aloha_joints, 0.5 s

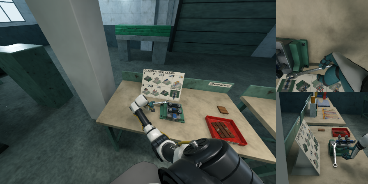R joints 19 11 78 -24 -84 -101, 473 -472 940, 20 -94 -28, 5 29 -95, 22, tips 15 29 124, 24 65 125, 6 65 125, -10 40 66, -21 39 60. Torso joints 456. Base. Camera 63 -50 1568, 65 -41 -65, -53 -85 0
[0.332, 0.197, 1.369, -0.419, -1.461, -1.762, 0.23, 0.015, 0.029, 0.124, 0.024, 0.065, 0.125, 0.006, 0.065, 0.125, -0.010, 0.040, 0.066, -0.021, 0.039, 0.060, 0.456, 0.000, 0.000, 0.000]

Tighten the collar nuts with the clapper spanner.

[0.309, 0.205, 1.304, -0.435, -1.422, -2.272, 0.22, 0.015, 0.029, 0.124, 0.023, 0.065, 0.126, 0.006, 0.065, 0.126, -0.010, 0.040, 0.067, -0.021, 0.039, 0.060, 0.456, 0.000, 0.000, 0.000]
